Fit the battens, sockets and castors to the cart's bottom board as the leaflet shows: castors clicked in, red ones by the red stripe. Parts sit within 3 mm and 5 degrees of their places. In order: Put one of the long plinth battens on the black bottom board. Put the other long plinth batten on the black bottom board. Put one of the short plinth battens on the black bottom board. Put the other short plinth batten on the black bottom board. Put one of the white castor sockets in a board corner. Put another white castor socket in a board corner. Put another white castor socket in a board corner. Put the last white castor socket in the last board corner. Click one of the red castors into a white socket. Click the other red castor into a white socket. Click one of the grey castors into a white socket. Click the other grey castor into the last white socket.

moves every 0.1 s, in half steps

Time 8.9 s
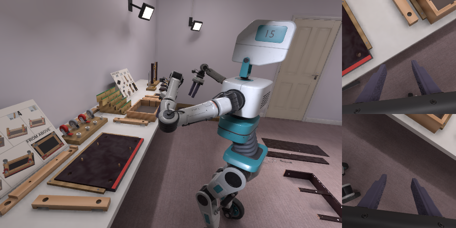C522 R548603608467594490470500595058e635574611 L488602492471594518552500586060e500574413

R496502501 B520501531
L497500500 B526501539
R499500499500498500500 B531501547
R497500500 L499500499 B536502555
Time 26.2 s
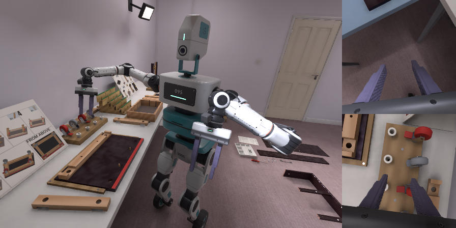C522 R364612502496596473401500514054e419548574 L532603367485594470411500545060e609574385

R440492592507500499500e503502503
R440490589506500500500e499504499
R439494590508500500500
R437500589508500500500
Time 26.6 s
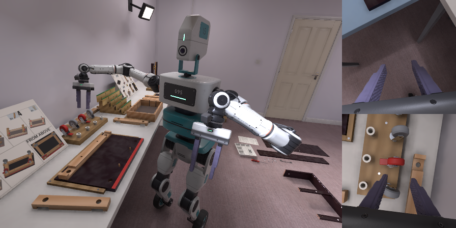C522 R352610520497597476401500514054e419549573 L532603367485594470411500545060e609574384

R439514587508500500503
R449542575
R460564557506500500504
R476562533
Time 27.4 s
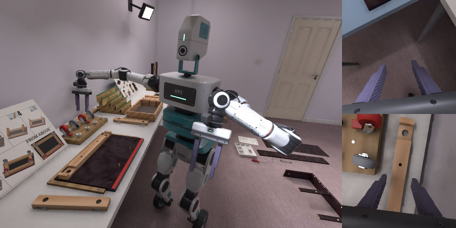C522 R338624541497598482401500513058e414556568 L532603367485594470411500545060e609574384

hold
R500516500
R503534500503502500500
R503550500
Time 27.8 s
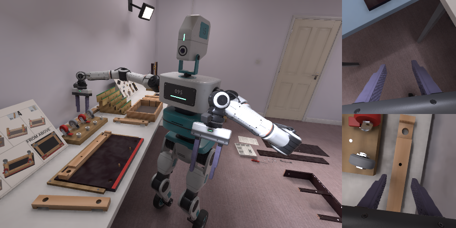C522 R339628541497599483401500514058e414556568 L532603367485594470411500545060e609574384

R500554500
R500544500
R500528500
hold
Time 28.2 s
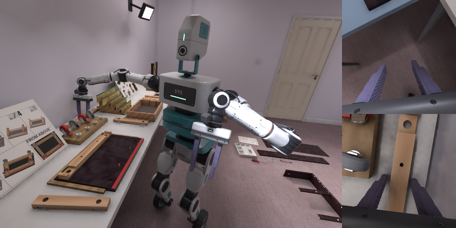C522 R339638541497599483401500514058e413558567 L532603367485594470411500545060e609574384

R500502500
hold
R500500500500500500460
R500500500500500500460
R500500500500500500460
hold
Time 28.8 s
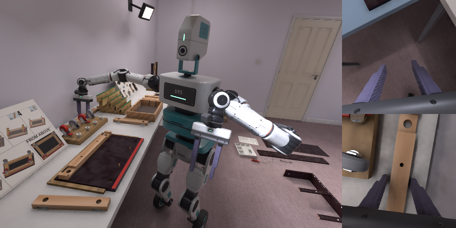C522 R339638541497599483401500514044e413558567 L532603367485594470411500545060e609574384

R500500500500500500460
R500500500500500500490
R500500500500500500490
R500500500500500500490
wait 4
R500488500
R500472500
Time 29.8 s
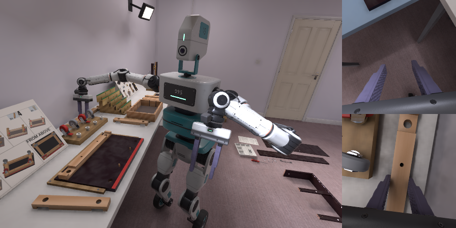C522 R339637541497599483401500514040e413558567 L532603367485594470411500545060e609574384

R500440500
R500410497
R500392500
R500390497
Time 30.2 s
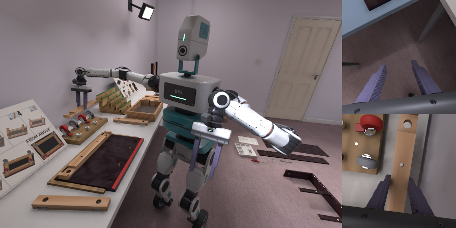C522 R338616541497599483401499514040e414555568 L532603367485594470411500545060e609574384

R501392486
R502400469e471534456
R505420442e463532441
R505442415e467522433
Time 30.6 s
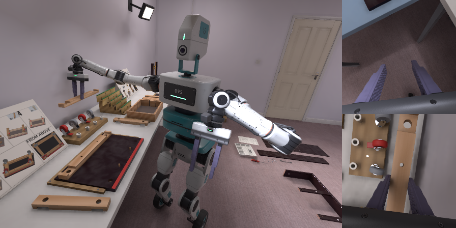C522 R339598534497598483401500515040e409561560 L532603367485594469411500545060e609574385

R504470397e471512438
R506494390
R510506389
R514510390e487510455
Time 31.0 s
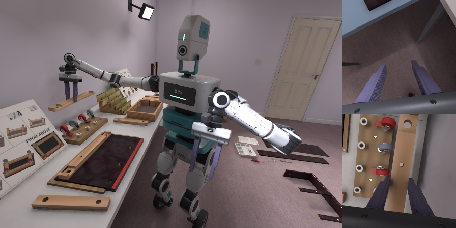C522 R341595508497599484401500514040e403564547 L532603367485594470411500545060e609574384

R526512394e490504468
R538514399e494506478
R553514407e498504491
R566514411e501508499
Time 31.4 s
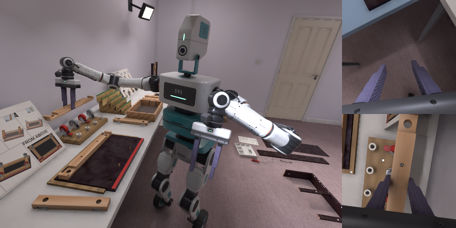C522 R350598486497599484401499515040e402565542 L532603367485594470411500545060e609574384

R579514424499500499500
R587514432
R590514438
R592514441
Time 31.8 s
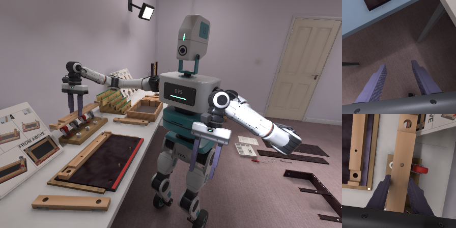C522 R369602470497599483401499515040e402568542 L532603367485594470411500545060e609574385

R594514440
R592514441e497510479
R592514441e495500470
R593512438
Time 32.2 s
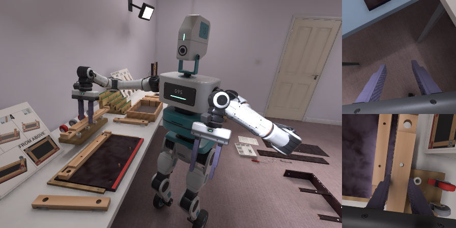C522 R390605457497599483401499515040e401570537 L532603367485594470411500545060e609574384

R593512438e495508453
R591514440e496500450
R591514443e497500443
R592514441e499500439
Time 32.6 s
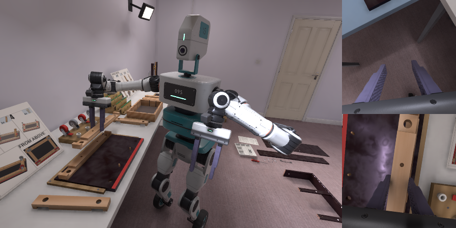C522 R410609443497599483401500515040e400571524 L532603367485594470411500545060e609574385

R591512440e504500427
R591512440e508504423
R591516440e511496426
R591520440e517494423
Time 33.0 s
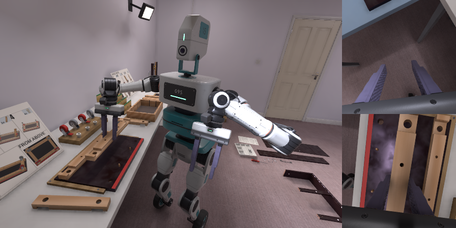C522 R430612429497599483401499515040e402571507 L532603367485594470411500545060e609574384

R587530444
R579544448
R557556465
R534558481
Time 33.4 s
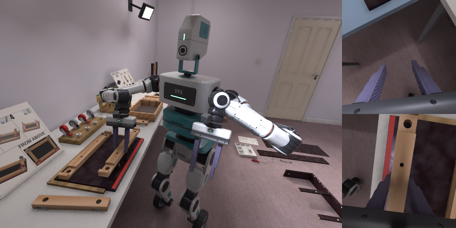C522 R446623419497599483401500515040e408574492 L532603367485594470411500545060e609574385

R513544494
R503524497
R500508500
R500500500
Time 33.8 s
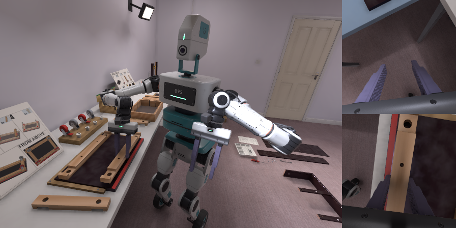C522 R446628419497599483401500515040e409578492 L532603367485594470411500545060e609574385

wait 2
R499500501
R499504501501498499500
R499508501
R500510500500498500500
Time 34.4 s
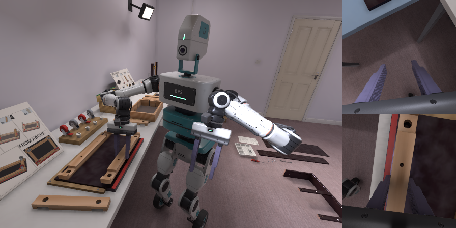C522 R446630419498599483401500514040e409578492 L532603367485594470411500545060e609574385

R501510501
R501510501
R499510501
R500510500
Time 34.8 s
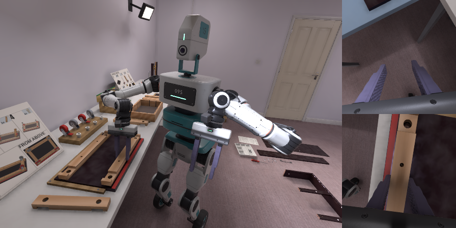C522 R446632419498599483401500513040e409580493 L532603367485594470411500545060e609574385

R500510500
R500510500
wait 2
R500500500
hold
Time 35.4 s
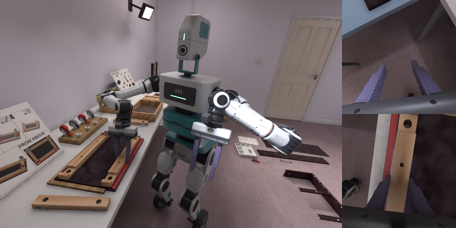C522 R446634419498599483401500513040e409580493 L532603367485594470411500545060e609574385

hold
hold
hold
R500498500
hold
hold
hold
R500500500500500500514
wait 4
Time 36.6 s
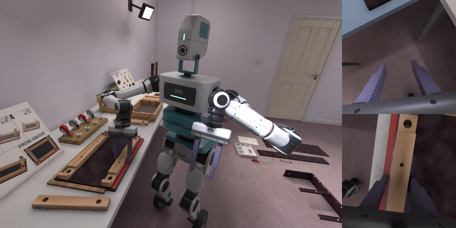C522 R446634419498599483401500513054e409580493 L532603367485594470411500545060e609574385

hold
R500498500
R500492500
R499482501
R500468500
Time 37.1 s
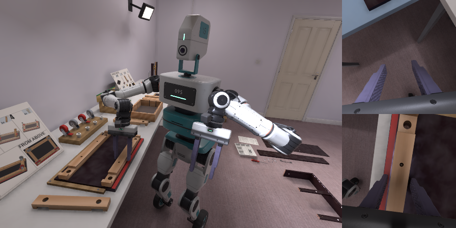C522 R446631419498599483401500513054e409579493 L532603367485594470411500545060e609574385

R498452507497504500503
R494440524491512502500
R488436538484520503504
R485438546481524503500
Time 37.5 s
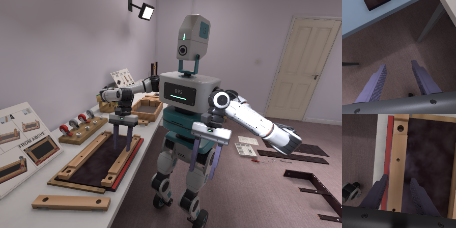C522 R445619424495597476402500522058e406575498 L532603367485594470411500545060e609574385

R488448543483522505500
R491464532488516505500
R493480519494510503500
hold
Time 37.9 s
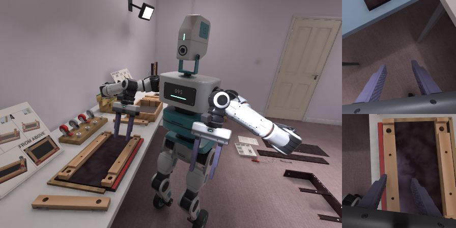C522 R443610431488594468406500534058e403572505 L532603367485594470411500545060e609574385

hold
R500500500500500500500
hold
hold
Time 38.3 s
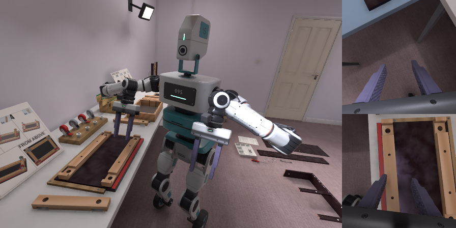C522 R443610431488594467406500535058e403572505 L532603367485594470411500545060e609574385

B500500498
B500500492
B500500483
B500500473
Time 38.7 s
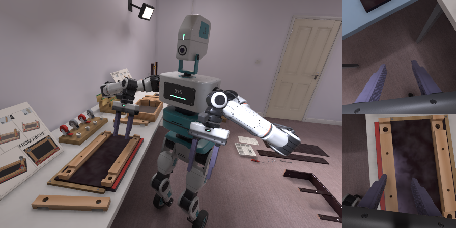C522 R441610434487594468407500537058e403572509 L528603367484594470412500547060e606574383

L497500500 B500500463
B500500453
R499500501 B500500445
B500500439
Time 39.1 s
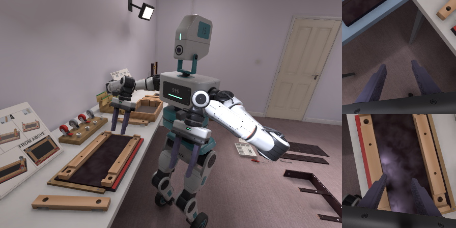C522 R433610447483594470413500550058e406572527 L510603369480594473419500559060e588574374

B500500433
L499500501 B500500429
B500500425
B500500423
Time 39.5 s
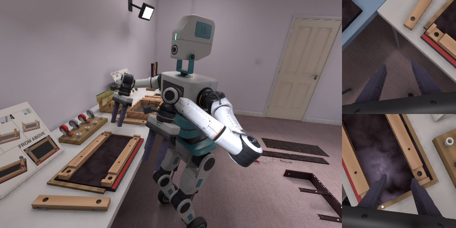C522 R425610467478594474424500565058e415572555 L485603376475594477432500573060e559574365

B500500422
B500500423
B500500426
B500500429
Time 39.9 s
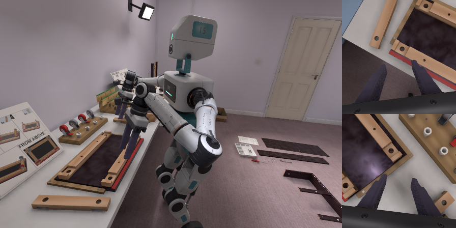C522 R420610498471594480444500583058e432572581 L454603393470594484454500589060e527574362

B500500434
B500500439
B500500446
B500500455
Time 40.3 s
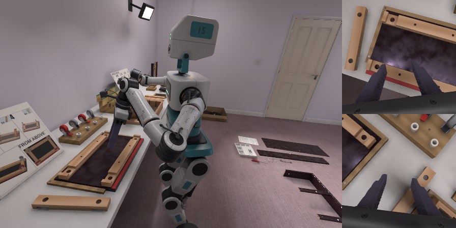C522 R422610519468594486461500592058e450572599 L436603410467594490472500596060e501574366

L501500499 B500500464
B500500473
B500500483
R500500497 L500500497 B500500493
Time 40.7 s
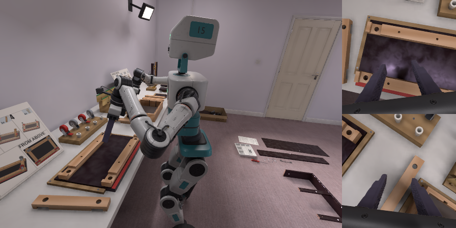C522 R425610529467594489469500595058e459572606 L429603419467594493480500598060e489574369

hold
R499500499 L501500499
hold
hold
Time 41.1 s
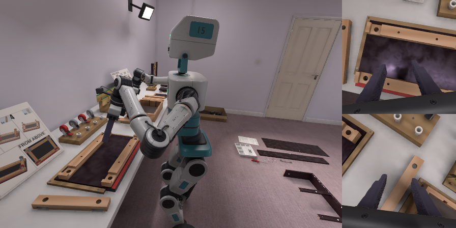C522 R425610529467594489470500595058e459572606 L428603419467594493481500598060e490574369

hold
R501506501500504500500
R501512504500510500497
R502520509500520500500
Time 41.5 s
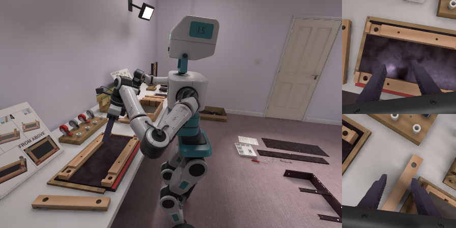C522 R425612530466594491475500597058e459572606 L428603419467594493481500598060e490574369

R505528512500526500500
R506534513500530500500
R506534513500532500497e499508496
R505534514500530500500e500500500
